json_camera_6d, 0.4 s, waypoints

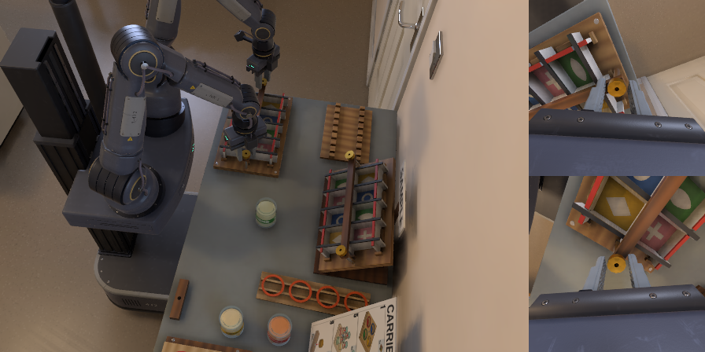R -53 -65 1433, -1 55 84, 88 -38 27, 33. L -4 -307 1593, -1 56 83, 61 -65 45, 33. Base. Camera 1245, 1 -55 -83
{"right": {"position": [-0.053, -0.065, 1.433], "rotation": [-0.465, -0.743, 0.481, 0.885, -0.383, 0.265], "gripper": 0.033}, "left": {"position": [-0.004, -0.307, 1.593], "rotation": [-0.789, -0.516, 0.333, 0.614, -0.651, 0.446], "gripper": 0.033}, "base": [0.000, 0.000, 0.000]}

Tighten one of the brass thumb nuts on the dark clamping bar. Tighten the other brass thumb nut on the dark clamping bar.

{"right": {"position": [-0.053, -0.066, 1.433], "rotation": [-0.467, -0.742, 0.481, 0.884, -0.383, 0.267], "gripper": 0.000}, "left": {"position": [-0.004, -0.307, 1.593], "rotation": [-0.786, -0.523, 0.330, 0.618, -0.652, 0.440], "gripper": 0.000}, "base": [0.000, 0.000, 0.000]}
